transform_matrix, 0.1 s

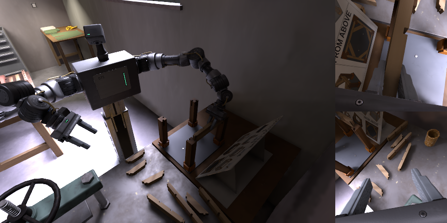R 554 -250 1316, 39 55 -73, 82 -58 0, 70. L 639 365 1083, 5 -49 -87, -100 -10 -1, 20. Base. Camera 1107 -238 1801, -65 42 -63, 57 82 -4
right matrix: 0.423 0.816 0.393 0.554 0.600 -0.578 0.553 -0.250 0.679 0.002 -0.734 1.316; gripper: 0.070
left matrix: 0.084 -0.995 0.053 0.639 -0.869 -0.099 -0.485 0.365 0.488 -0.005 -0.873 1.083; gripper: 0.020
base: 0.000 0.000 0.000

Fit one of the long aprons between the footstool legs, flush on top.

right matrix: 0.424 0.816 0.392 0.555 0.600 -0.578 0.554 -0.250 0.679 0.000 -0.735 1.315
left matrix: 0.084 -0.996 0.042 0.639 -0.869 -0.094 -0.485 0.360 0.487 0.005 -0.873 1.070; gripper: 0.000
base: 0.000 0.000 0.001
